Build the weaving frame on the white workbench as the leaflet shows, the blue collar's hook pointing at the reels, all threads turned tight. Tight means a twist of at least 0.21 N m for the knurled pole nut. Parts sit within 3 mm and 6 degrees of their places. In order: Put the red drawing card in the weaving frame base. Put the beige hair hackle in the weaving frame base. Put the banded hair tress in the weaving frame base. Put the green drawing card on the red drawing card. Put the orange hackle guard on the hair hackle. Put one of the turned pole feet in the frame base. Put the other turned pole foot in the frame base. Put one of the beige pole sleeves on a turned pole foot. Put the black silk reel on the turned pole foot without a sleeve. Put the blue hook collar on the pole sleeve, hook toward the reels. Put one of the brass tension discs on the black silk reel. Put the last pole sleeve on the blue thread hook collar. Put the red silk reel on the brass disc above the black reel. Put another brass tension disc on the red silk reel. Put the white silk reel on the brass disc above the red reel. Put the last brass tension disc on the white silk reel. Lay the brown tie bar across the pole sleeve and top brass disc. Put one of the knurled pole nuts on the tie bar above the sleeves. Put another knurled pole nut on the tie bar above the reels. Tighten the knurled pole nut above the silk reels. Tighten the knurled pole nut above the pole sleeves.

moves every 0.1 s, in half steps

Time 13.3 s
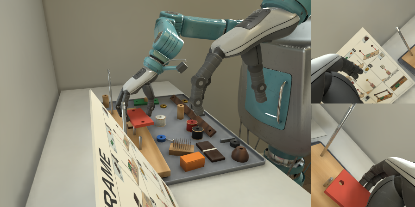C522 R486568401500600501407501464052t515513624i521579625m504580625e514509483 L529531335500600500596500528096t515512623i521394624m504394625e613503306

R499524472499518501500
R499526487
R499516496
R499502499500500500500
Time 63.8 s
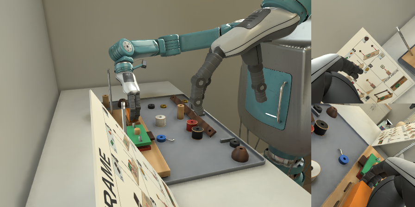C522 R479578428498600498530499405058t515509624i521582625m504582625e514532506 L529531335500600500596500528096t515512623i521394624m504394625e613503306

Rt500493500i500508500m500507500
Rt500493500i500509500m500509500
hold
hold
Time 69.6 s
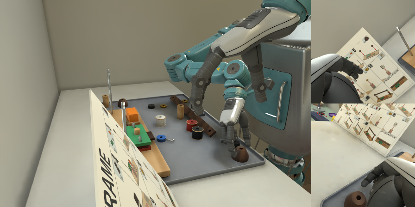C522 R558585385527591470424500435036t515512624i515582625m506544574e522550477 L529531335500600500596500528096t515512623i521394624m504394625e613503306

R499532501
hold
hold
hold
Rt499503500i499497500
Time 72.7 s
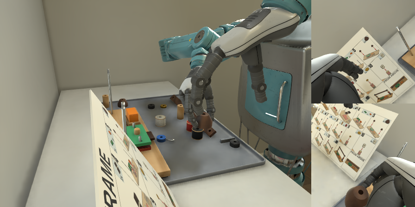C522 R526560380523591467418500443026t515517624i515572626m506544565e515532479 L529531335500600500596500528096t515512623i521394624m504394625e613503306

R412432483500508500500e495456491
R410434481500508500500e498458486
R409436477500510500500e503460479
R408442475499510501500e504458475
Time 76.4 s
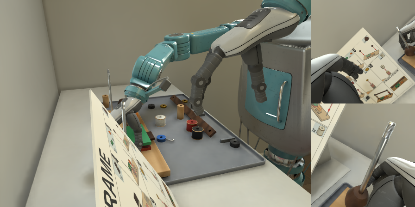C522 R481579367518592464411499455026t516517624i515572626m506544565e519528465 L529531335500600500596500528096t515512623i521394624m504394625e613503306

R500544500
R500528500
R500514500
hold
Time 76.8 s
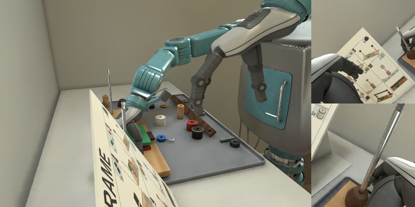C522 R481584367517592464411499455026t516517624i515572626m506544565e520531464 L529531335500600500596500528096t515512623i521394624m504394625e613503306

Ri501492499
Rt500508499i501491498
Rt500510499i501489498m500501499
Rt500505499i501495499
Rt500499500i500501500m500499500
Rm500499501
Rt500498500i500502500
Rt500498500i500502500
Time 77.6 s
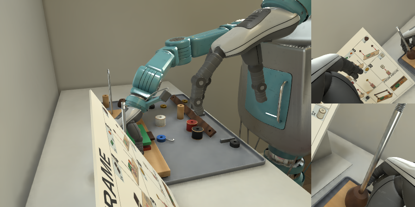C522 R481584367518592464411499455028t516516624i515574625m506544565e520531464 L529531335500600500596500528096t515512623i521394624m504394625e613503306

Rt500497500i500503500
Rt499491500i500511500m500500503
Rt499490500i500512500m500500506
Rt498490500i500507500m500500506
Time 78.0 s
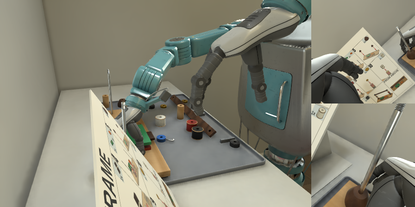C522 R481584367518592464411500455040t516509624i515584626m506544569e520531464 L529531335500600500596500528096t515512623i521394624m504394625e613503306

Rt498493500i500501500m500500506
R500492503i500498500m500500504
R497474506
R490456522t500502500
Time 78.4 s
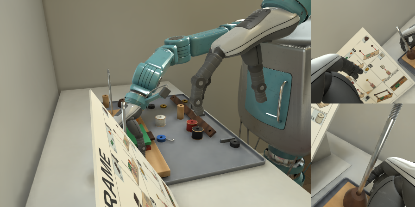C522 R480581368518592464411500455044t514504624i515583626m506544574e520530465 L529531335500600500596500528096t515512623i521394624m504394625e613503306

R485448549500496500500t501506500m500500501
R488446576e469468585
R500444589500494500500e471464602
R513446596500494500500t500502500e477468606
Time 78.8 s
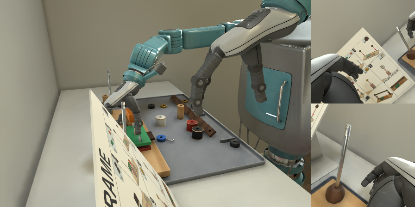C522 R479571381518592464412499453039t515510624i515583626m506544574e514524480 L529531335500600500596500528096t515512623i521394624m504394625e613503306

R519446596500494497500e486472604
R519446596500494497500e495472602
R518448594501492499500e502472598
R518448594e511474595
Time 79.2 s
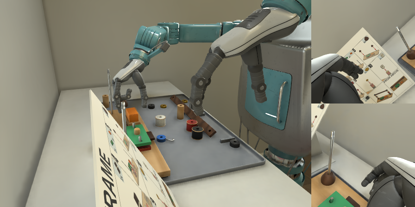C522 R483559403520592465414499449038t515510624i515583626m506544574e512518502 L529531335500600500596500528096t515512623i521394624m504394625e613503306

R518448594500494497500e518476594
R513454598500492497500
R507464604500492500500
R497480607500492500500
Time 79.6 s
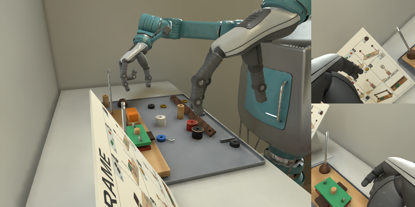C522 R485551421521592466416499446038t515510624i515583626m506544574e517515521 L529531335500600500596500528096t515512623i521394624m504394625e614503306

R489496607500494497500
R478516604500494497500
R469532598501492499500
R464544594e532516547
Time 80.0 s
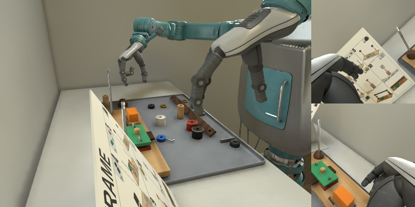C522 R480554445524591467419500441038t515510624i515583626m506544574e525518537 L529531335500600500596500528096t515512623i521394624m504394625e613503306

R460550590500494500500e528516540
R457552587500494500500
R457556587500494500500
R457554587500494500500
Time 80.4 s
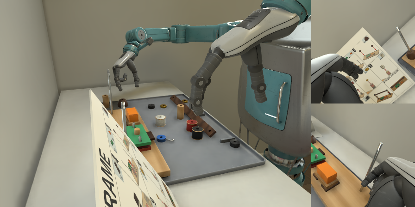C522 R471565463525591468421500438038t515510624i515583626m506544574e530522544 L529531335500600500596500528096t515512623i521394624m504394625e613504306

R459554588500494500500
R459554583501494501500
R462554580503494500500
R470550562
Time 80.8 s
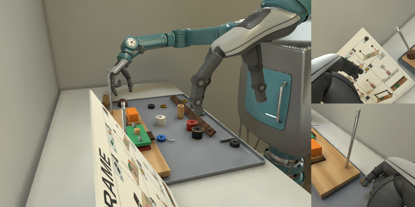C522 R464575479526591469424500435038t515510624i515583626m506544574e531528545 L529531335500600500596500528096t515512623i521394624m504394625e613504306

R482546537500498500500
R492534515
R497516506
hold
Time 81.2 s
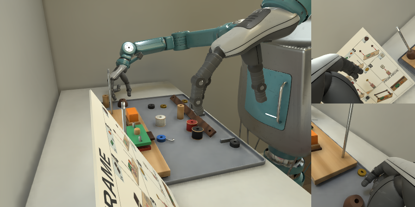C522 R462582484527591469424500435038t515510624i515583626m506544574e531531544 L529531335500600500596500528096t515512623i521394624m504394625e613504306

hold
R500518500e496498496
R500538500
R500544500
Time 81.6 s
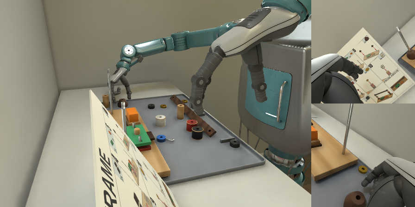C522 R462587484527591469424500435038t515510624i515583626m506544574e531531543 L529531335500600500596500528096t515512623i521394624m504394625e613503306

R500540500
R500524500
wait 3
Rt500503500i500497500
Rt500505500i500495500
hold
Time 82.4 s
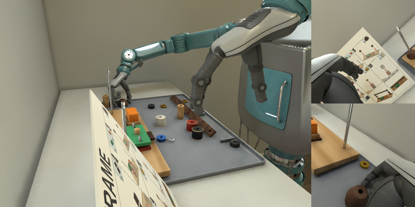C522 R461590484527591469424500435036t516512624i515581626m506544574e530533542 L529531335500600500596500528096t515512623i521394624m504394625e613503306

Ri500495500
Rt499504500i500495500
R501504501t499504500i500495500
Rt499504500i500495500
Rt499505500i500494500
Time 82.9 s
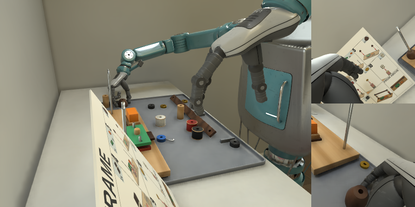C522 R461590484527591469424500435031t516514624i515577626m506544574e530533542 L529531335500600500596500528096t515512623i521394624m504394625e613503306

Ri500494500
Ri500494500
Rt500503500
Rt500509499i501491498m500500497
Rt500514498i501486497
Rm500500497
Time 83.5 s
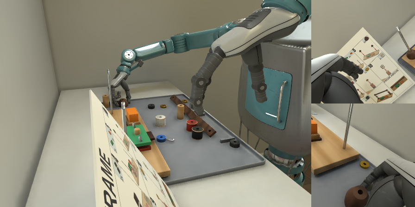C522 R461590484527591469424500435028t516516624i515573626m506544572e530533542 L529531335500600500596500528096t515512623i521394624m504394625e613503306

R500502500t500515498i501486497m500500497
R500486500m500500497
R500464497m500500497
R499432493
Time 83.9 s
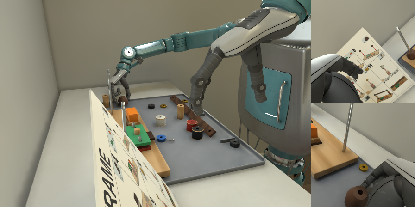C522 R462586484527591469424500435028t515516625i514573625m506544568e531532543 L529531335500600500596500528096t515512623i521394624m504394625e613503306

R498410489m500500497
R495400483500502500500
R494396473500504500500
R493398466500504500500m500500497e484458488
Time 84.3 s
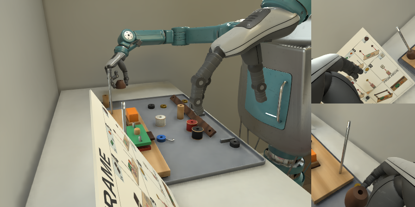C522 R460565479526591469423500436028t515516625i514573625m506544566e530525543 L529531335500600500596500528096t515512623i521394624m504394625e613503306

R492400459500504500500e480456481
R491406449
R492412437500504500500m500501499
R490424426
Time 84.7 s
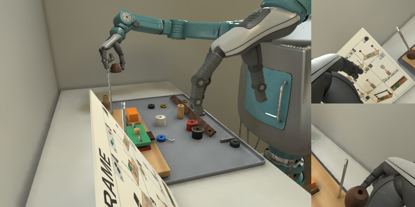C522 R459546468525591468421500438028t515516625i514573625m506544563e525517538 L529531335500600500596500528096t515512623i521394624m504394625e613503306

R489432419500504500500
R489446413500504500500
R490460417499504501500
R493490439e481486461
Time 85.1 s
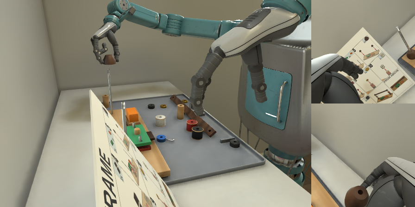C522 R457536451524591467420500440028t515516625i514573625m506545563e519512526 L529531335500600500596500528096t515512623i521394624m504394625e613503306

R496514466
R498518489
hold
hold
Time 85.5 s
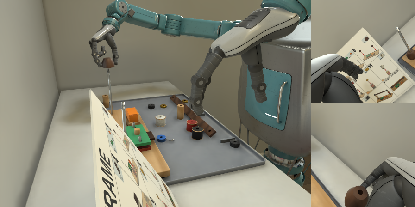C522 R456538448524591467420499440028t515516625i514573625m506545563e518512524 L529531335500600500596500528096t515512623i521394624m504394625e613504306

R500502500
R500502500
hold
hold
R500504500
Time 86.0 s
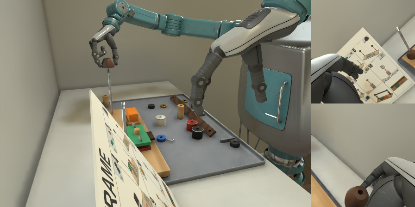C522 R456538448524591467420499440028t515516625i514573625m506545563e518512524 L529531335500600500596500528096t515512623i521394624m504394625e613504306

R499510501500500497500
R499514501
R500512500
R500510500
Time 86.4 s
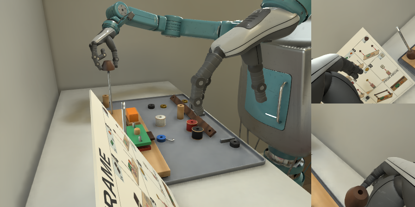C522 R456541448525591467420500440028t515516625i514573625m506545563e518513524 L529531335500600500596500528096t515512623i521394624m504394625e613504306

R500510500
hold
hold
hold
R500512500
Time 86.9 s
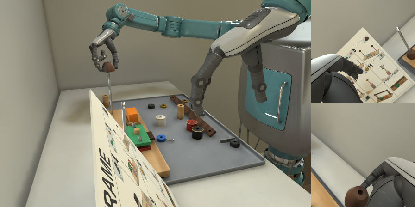C522 R456542448525591467420500440028t515516625i514573625m506545563e518513524 L529531335500600500596500528096t515512623i521394624m504394625e613504306

R500528500
R500548500
R500560500
R500570500
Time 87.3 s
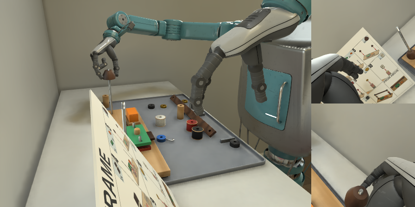C522 R456551448525591467420500440028t515516625i514573625m506545563e518518525 L529531335500600500596500528096t515512623i521394624m504394625e613504306

R500574500e503528503
R500576500e506528503
R500578500e503530500
R500578500
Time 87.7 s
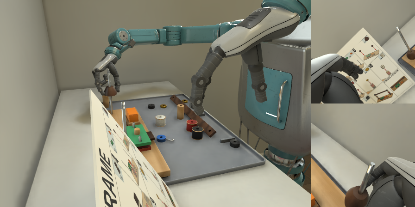C522 R456566448525591467420500440028t515516625i514573625m506545563e519524525 L529531335500600500596500528096t515512623i521394624m504394625e613503306

R500576500
R500568500
R500560500
R500544500
